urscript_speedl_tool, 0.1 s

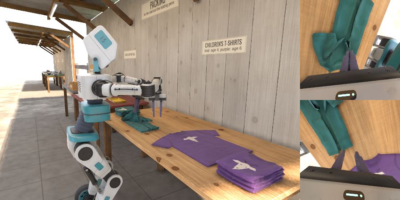R 55 389 1515, 1 100 0, 100 -1 -4, 40. L -127 408 1715, -20 95 -25, -51 -32 -80, 3. Base. Camera 506, 0 18 98, 100 0 0

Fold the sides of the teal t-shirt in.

speedl(in_tool([0.000, 0.000, 0.000, 0.00, 0.00, 0.00]), a=5) # right
rq_move(175) # right
speedl(in_tool([-0.007, -0.098, 0.003, -0.46, -0.06, 0.33]), a=5) # left
rq_move(252) # left
set_base([0.000, 0.000, 0.00])
